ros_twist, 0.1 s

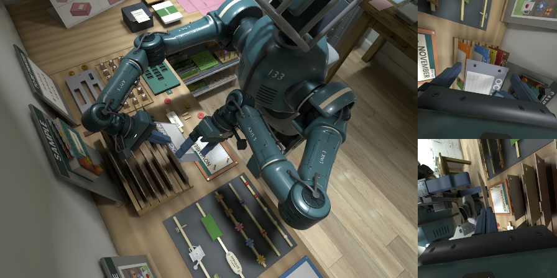R 452 9 233, -69 36 -63, 67 -1 -74, 1. L 400 81 222, 67 -1 -74, 74 0 67, 110. Base. Camera 609 367 936, -33 -37 -87, -83 55 9

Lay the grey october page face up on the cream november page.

right_twist: {linear: {x: 0.000, y: 0.000, z: 0.000}, angular: {x: 0.00, y: 0.00, z: 0.00}}
right_gripper: {position: 0.000}
left_twist: {linear: {x: 0.034, y: 0.001, z: -0.040}, angular: {x: 0.00, y: 0.00, z: 0.00}}
left_gripper: {position: 0.110}
cmd_vel: {linear: {x: 0.000, y: 0.000}, angular: {z: 0.00}}
